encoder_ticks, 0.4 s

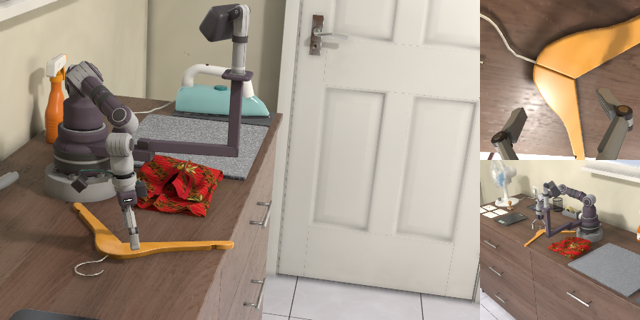R joints -17 -69 -137 61 48 44 -118, -278 -199 35, 6 -12 -99, 91 42 0, 84. Camera -1592 -588 703, 93 14 -34, 17 -98 6
1859,1258,490,2738,2592,2548,702,84

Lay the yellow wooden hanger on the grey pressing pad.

1852,1219,482,2723,2573,2521,706,84
